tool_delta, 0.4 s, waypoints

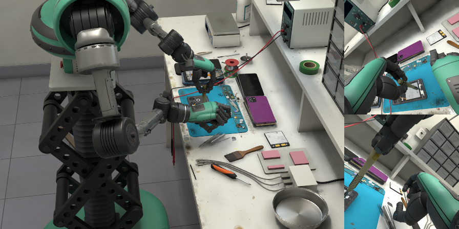R 151 1071 1443, 61 79 8, 78 -62 11, 16, tips 17 25 106, 17 68 107, 6 44 74, -10 41 66, -21 39 60. L 92 993 1537, 1 100 4, -93 3 -38, 4, tips 15 -38 124, 23 -58 125, 6 -58 125, -10 -43 56, -22 -42 51. Base. Camera 1888, -1 58 81, 100 1 0

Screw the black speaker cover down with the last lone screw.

Rt500499501i500500500m500500499r500500500l500500500 L500500502500500499496t500489496i499505498m501505497r499500501l501501500 B500500500
